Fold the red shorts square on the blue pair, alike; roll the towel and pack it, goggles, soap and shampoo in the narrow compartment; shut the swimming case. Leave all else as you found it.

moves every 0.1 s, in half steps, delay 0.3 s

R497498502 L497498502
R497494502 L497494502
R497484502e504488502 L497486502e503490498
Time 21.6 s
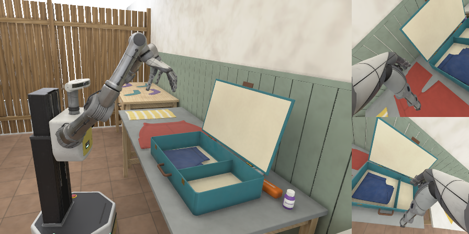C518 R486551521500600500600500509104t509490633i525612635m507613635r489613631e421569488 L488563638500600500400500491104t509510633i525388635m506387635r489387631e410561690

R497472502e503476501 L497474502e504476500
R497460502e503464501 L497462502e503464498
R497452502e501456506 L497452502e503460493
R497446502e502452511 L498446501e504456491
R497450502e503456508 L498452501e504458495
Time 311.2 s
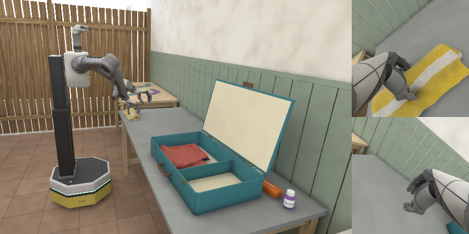C518 R444619720532593516584464540034t514526634i525576635m507576635r489576632e395535628 L405666785500600495403498475061t512488634i524411636m507411635r488415631e343598861

Lt504457488i499525494m500515497r500503500
Lt504459485i498525493m499517496r500506500
Lt502472488i499520494m499515497r500509500
Lt501477490i499519495m500512498r500511500
L498498501t502476489i498520494m500512498r500509500
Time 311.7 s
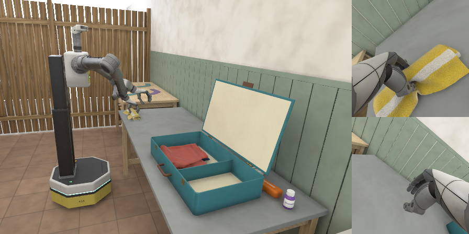C518 R444619720532593516584464540034t514526634i525576635m507576635r489576632e395535628 L405666785500600495403498475013t518457629i524430632m506425632r488419631e343598861

Lt502474487i498522493m500513497r500508500
Lt502472486i498523492m500513496r500506500
L498498501t503471485i498523491m500513496r500506499
Lt503470485i497524491m500514496r500506499
Lt503469484
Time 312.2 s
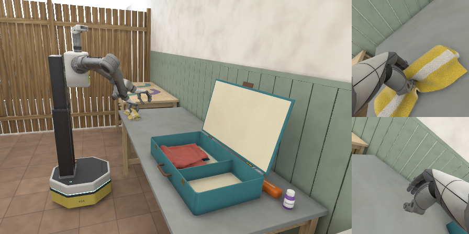C518 R444619720532593516584464540034t514526634i525576635m507576635r489576632e395535628 L405666785500600495403498475010t518458630i524432634m507431634r488432632e343598861

L498498501t503469484i498525490m499514495r500505499
L498496501t504467483i497525490m499514495r500505499
Lt504467483m499515494
Lt504468484r500505499
L497498502t503469485i503523491m500512495
Lt503470485
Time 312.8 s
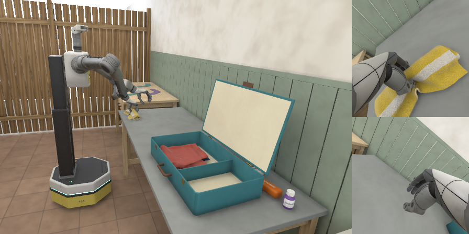C518 R444619720532593516584464540034t514526634i525576635m507576635r489576632e395535628 L405666785500600495403498475008t517459631i518434634m505435635r488436632e343598861

L498498501t503470486i503522492
Lt503472487i501521492r501504499
L497496499t503474488m500511495
Lt502475490i501519493m500511496
L498492501500502500500t502477491i501518494m500510496
L499480503t502478492i500517494
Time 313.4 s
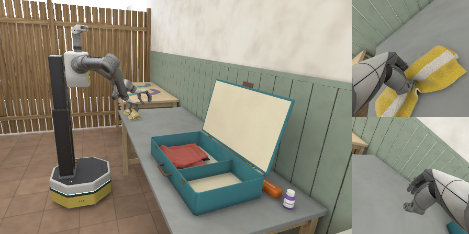C518 R444619720532593516584464540034t514526634i525576635m507576635r489576632e395535628 L405666785500600495403498475009t517459632i521434635m506434635r489437632e343598861

L499464503500504500500t502480492i499516494m499510496r500505499
L498450501500508500500t501483494i499514495m499509497e514466515
L501442502500508500500t501485495i500513496e518458517
L504436502500508500500t501485495m500508497
L502450503500508500500t501486495i500512496
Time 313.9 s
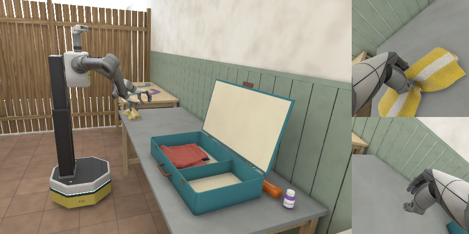C518 R444619720532593516584464540034t514526634i525576635m507576635r489576632e395535628 L405660785499600495403498477010t517460633i523434635m506434636r489438632e344594863

L499476503t501487496i499511496m500507497
Lt501488496
Lt501488496i499510497
Lt501488496
Lt501487496
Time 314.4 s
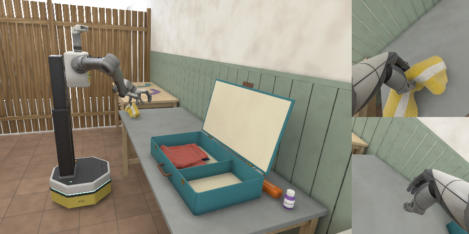C518 R444619720532593516584464540034t514526634i525576635m507576635r489576632e395535628 L406649786499600495402498482011t517462633i525435636m507435636r489439632e346588866

Lt501486496
L497498502t501487496
Lt501487496
Lt501487497
Lt501487497
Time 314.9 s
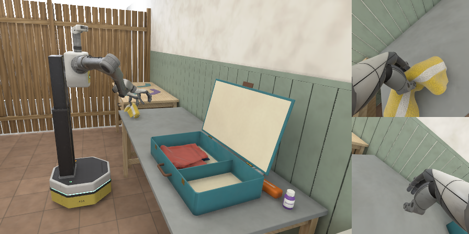C518 R444619720532593516584464540034t514526634i525576635m507576635r489576632e395535628 L406649786499600495402498482011t516463633i525435636m507435636r489440632e346588866

Lt501487496i499509497
Lt501488496
Lt501490497i499508498m500506498r500503499
Lt501491498m500505498
L498496501500502500500t501485495i499511496m500507497
L498488501502506499500t503470487i497519492m499511495
L501478502502510499500t506457477i496526487m499516492
L507468503500516500500t506458478
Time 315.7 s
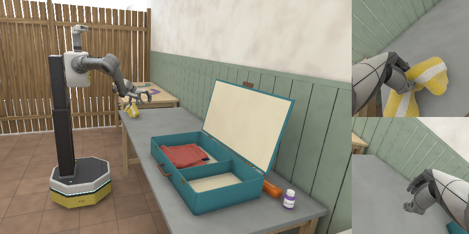C518 R444619720532593516584464540034t514526634i525576635m507576635r489576632e395535628 L406648786499600495401498483011t516463634i525436636m507436636r489440632e346588866

L509460504500522500500t505459478
L509454504501526502500t505459478i496526488r500503499e513444518
L511452503501528502500t505459478r500504499e513440518
L513454501501528502500t506459478m499516493e511442517
L511458503501530502500t506459478i495526488
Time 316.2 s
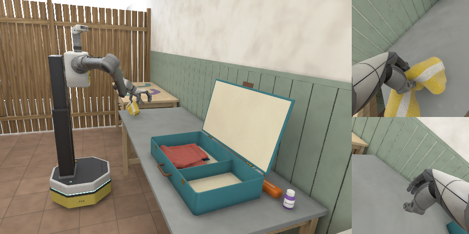C518 R444619721532593516584464540034t514526634i525576635m507576635r489576632e395535628 L408639786497600497400497502008t517461633i525437635m507436636r489440632e348578870

L513462501501530502500t506458477r500504499
L513466501501530502500t506458477m498516492
L513468501501530502500t506458477i495527487r500504499
L513470501500530500500t506458477
L514474500500530500500t506458477
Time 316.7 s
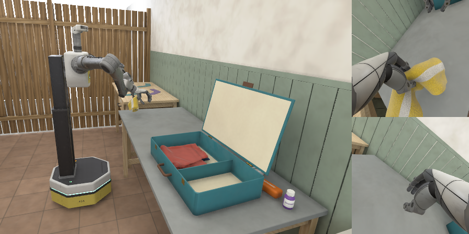C518 R444619721532593516584464540034t514526634i525576635m507576635r489576632e395535628 L413629786495600499404496529008t517461633i525437635m506436636r489441633e351564873

L514476500501530502500t506458477m500516492
L514476500501530502500t506458477
L513476499501530502500t506458477
L512478500501530502500t506458477
L510480501501530502500t506458477e516450488
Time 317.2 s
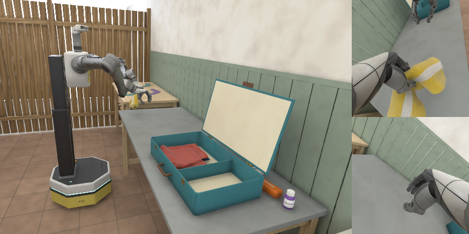C518 R444619720532593516584464540034t514526634i525576635m507576635r489576632e395535628 L417622786494600502416494554007t517461633i525437635m506437636r488442633e353552874

Re504498502 L510480501500530500500t506458477e515450486
L512482500502530499500t506458477
L512484500503530501500t506458477
L509482499501530502500t506458477
L507484500501530502500t506458477
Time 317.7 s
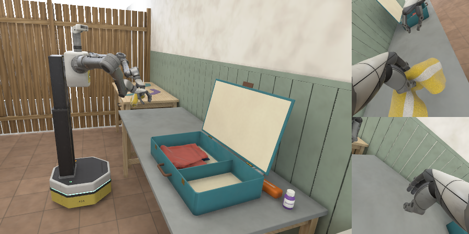C518 R444619721532593516584464540034t514526634i525576635m507576635r489576632e395535628 L421618786495600505434493575007t517460633i525437635m506437636r488442633e356540871

L509486499502528499500t506458477
L508488497502526499500t506458477m499517492
L504490500500524500500t506458477r500503499
L503492501500518500500t506458477
L500494500501512502500t506458477
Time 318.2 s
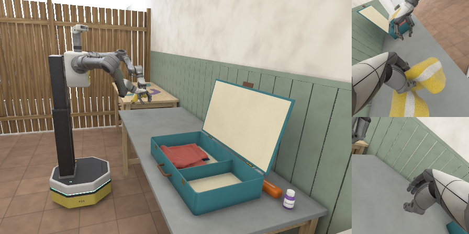C518 R444619720532593516584464540034t514526634i525576635m507576635r489576632e395534628 L424615785496600507453492588007t517460633i525437635m506437636r488442633e360533866

Lt506458477
L497498502500504500500t506458477
Lt506458477
Lt506458477
Lt506458477
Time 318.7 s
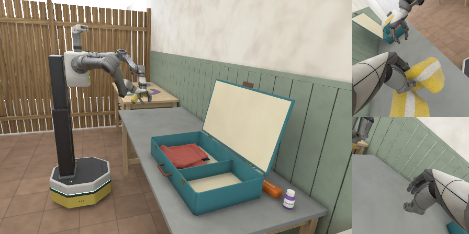C518 R444619720532593516584464540034t514526634i525576635m507576635r489576632e395534628 L425614786496600508461492592007t517460633i524437635m506437636r488442632e361533865

L497498499t506458477
Lt506458477
Lt506458477
Lt506458477
Lt506458477
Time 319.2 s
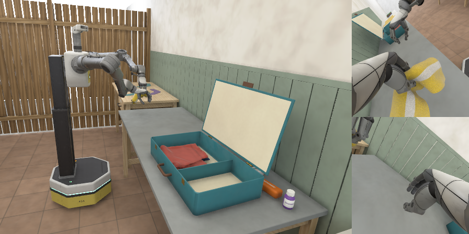C518 R444619720532593516584464540034t514526634i525576635m507576635r489576632e395534628 L425614785496600508461492592007t517460633i524437635m506437636r488442632e361533865

Lt506458477
Lt506458477
Lt506458477
Lt506458477
Lt506458477
